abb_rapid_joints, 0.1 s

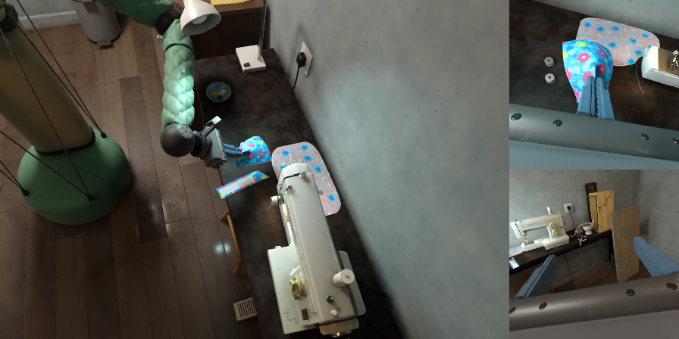R joints 23 4 -7 106 66 -60 130, 844 -30 368, 54 84 -7, 84 -53 13, 110. L joints -11 48 6 109 -4 -101 -89, 540 752 127, 0 79 -62, 100 -1 0, 2. Torso joints 806. Camera 1024 606 965, -44 19 -88, 28 96 7
T_ROB_R: MoveAbsJ [22.7,4.4,-7.4,105.7,65.7,-59.8,130.5], vmax, fine, tool0;
T_ROB_R: g_MoveTo 110.0;
T_ROB_L: MoveAbsJ [-11.0,47.9,5.7,108.8,-4.0,-101.3,-88.5], vmax, fine, tool0;
T_ROB_L: g_MoveTo 1.8;
Set_torso [805.7];

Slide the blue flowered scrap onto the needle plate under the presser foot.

T_ROB_L: MoveAbsJ [-4.4,47.7,0.9,105.7,-5.0,-99.7,-91.0], vmax, fine, tool0;
T_ROB_L: g_MoveTo 0.0;
